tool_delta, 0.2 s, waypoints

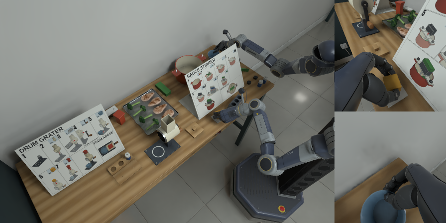R 329 1116 1343, -66 75 -2, 22 22 95, 0, tips 15 40 124, 23 51 126, 6 53 125, -10 43 56, -22 42 51. L 288 1117 793, -25 81 53, 90 -1 43, 31, tips 15 -23 124, 24 -69 126, 6 -69 125, -10 -41 58, -22 -41 53. Base. Camera 1173, -1 81 59, 100 1 0

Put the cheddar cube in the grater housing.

R509493453500500500500t503527487i496485493m499489495r500500500l500500500 L501478472491494508485t500491498i500506499m500503499r500499499l500499499 B500500500
